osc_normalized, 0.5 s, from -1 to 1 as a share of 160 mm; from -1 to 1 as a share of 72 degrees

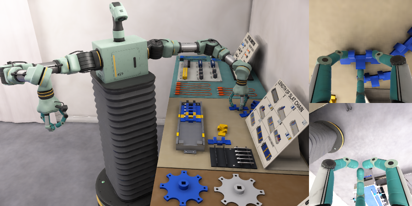R 387 -462 213, 0 0 -100, 6 -100 0, 12, tips 0 -14 132, 12 7 132, -12 7 133. L 386 613 14, 0 0 -100, 2 100 0, 56, tips 0 38 146, 32 -20 146, -28 -16 145. Base. Camera 1445 -520 807, -79 41 -45, 47 88 -4

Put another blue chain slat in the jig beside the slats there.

[0.000, 0.000, 0.000, 0.000, 0.000, 0.000, 0.83, 0.000, 0.000, 0.000, 0.000, 0.000, 0.000, 0.000, 0.000, 0.000, 0.017, -0.200, 0.459, 0.000, -0.001, -0.007, 0.42, 0.000, -0.007, -0.001, 0.005, 0.019, -0.007, 0.000, 0.000, 0.000, 0.000, 0.000, 0.000]
